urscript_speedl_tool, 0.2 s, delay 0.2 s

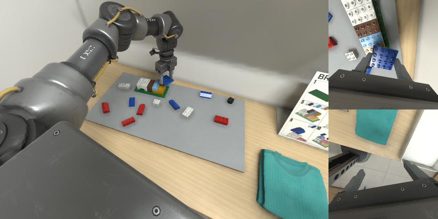R 486 323 -70, 0 100 0, 100 0 10, 110. L 10 513 633, 0 100 1, 73 0 68, 63. Base. Head 32 51. Camera 607, 0 78 63, 100 0 0

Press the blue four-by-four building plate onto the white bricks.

speedl(in_tool([0.000, 0.000, 0.000, 0.00, 0.00, 0.00]), a=5) # right
rq_move(1) # right
speedl(in_tool([0.169, -0.098, 0.004, -0.02, 0.00, -0.60]), a=5) # left
rq_move(133) # left
set_base([0.000, 0.000, 0.00])
set_head([0.00, 0.00])
